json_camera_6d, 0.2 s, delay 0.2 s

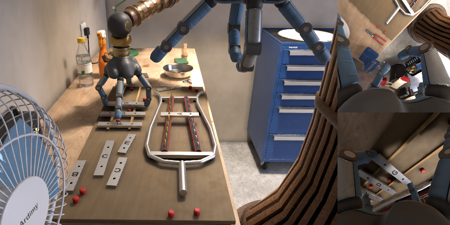R -164 -40 1126, 0 90 45, 100 1 -1, 131, tips 0 -71 178, 146 0 158, 0 80 180, -146 0 158. L 124 -84 534, 0 90 44, 1 -44 90, 36, tips 0 28 163, 146 0 158, 0 -28 163, -146 0 157. Base. Camera 499, 0 -90 -44
{"right": {"position": [-0.164, -0.040, 1.126], "rotation": [0.015, -0.446, 0.895, 1.000, 0.010, -0.012], "gripper": 0.131, "thumb": [0.000, -0.071, 0.178], "index": [0.146, 0.000, 0.158], "middle": [0.000, 0.080, 0.180], "ring": [-0.146, 0.000, 0.158]}, "left": {"position": [0.124, -0.084, 0.534], "rotation": [-1.000, -0.007, 0.013, 0.015, -0.444, 0.896], "gripper": 0.036, "thumb": [0.000, 0.028, 0.163], "index": [0.146, 0.000, 0.158], "middle": [0.000, -0.028, 0.163], "ring": [-0.146, 0.000, 0.157]}, "base": [0.000, 0.000, 0.000]}

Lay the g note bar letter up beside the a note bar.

{"right": {"position": [-0.140, -0.061, 1.094], "rotation": [0.015, -0.446, 0.895, 1.000, 0.012, -0.011], "gripper": 0.116, "thumb": [0.000, -0.053, 0.176], "index": [0.147, 0.000, 0.157], "middle": [0.000, 0.056, 0.179], "ring": [-0.147, 0.000, 0.158]}, "left": {"position": [0.125, -0.084, 0.534], "rotation": [-1.000, -0.007, 0.013, 0.015, -0.445, 0.895], "gripper": 0.036, "thumb": [0.000, 0.028, 0.163], "index": [0.146, 0.000, 0.157], "middle": [0.000, -0.029, 0.163], "ring": [-0.146, 0.000, 0.157]}, "base": [0.000, 0.000, 0.000]}
